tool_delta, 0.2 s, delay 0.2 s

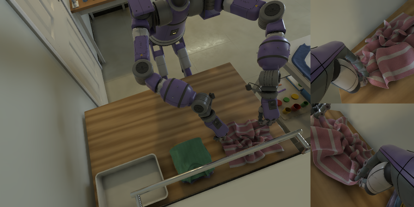R 211 826 284, 4 100 -4, 71 -6 -71, 0, tips 15 50 120, 23 53 125, 5 55 125, -13 51 122. L 427 827 344, 2 100 -6, -15 6 99, 0, tips 16 -45 122, 23 -56 125, 3 -53 123, -13 -51 122. Base. Camera 872, -10 86 50, 99 11 0

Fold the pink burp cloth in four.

R493486456487498511500t504520488i496483492m500491495r500499500 L495514455513501500500t503476487i496518493m501506497r500500500 B500500500
